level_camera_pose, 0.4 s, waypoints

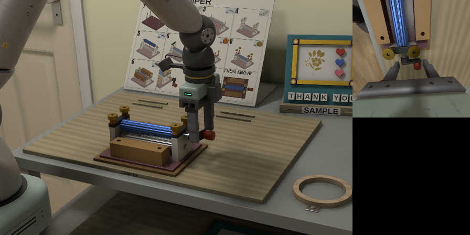R 31 527 1197, 1 100 0, 47 0 88, 64. Camera 611, -2 38 92, 100 5 0
R508632549501600500547500588064

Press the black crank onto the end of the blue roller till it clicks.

R511627548501600500547500588064
